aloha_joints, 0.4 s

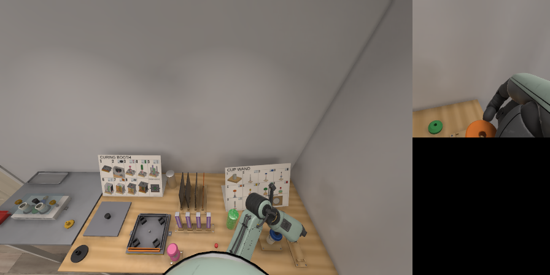R joints 23 -1 126 -41 -100 90, 424 -299 259, 38 -23 -90, -51 -86 0, 27, tips 21 25 130, 22 87 131, 8 54 75, -14 52 67. Torso joints 751. Head 9 40. Camera 114 13 979, 76 12 -64, 16 -99 0
[0.408, -0.020, 2.191, -0.713, -1.752, 1.563, 0.23, 0.021, 0.025, 0.130, 0.022, 0.087, 0.131, 0.008, 0.054, 0.075, -0.014, 0.052, 0.067, 0.751, 0.158, 0.698]

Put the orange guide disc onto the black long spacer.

[0.405, -0.034, 2.150, -0.717, -1.719, 1.590, 0.10, 0.021, 0.030, 0.128, 0.024, 0.078, 0.129, 0.008, 0.054, 0.075, -0.013, 0.052, 0.067, 0.751, 0.157, 0.698]
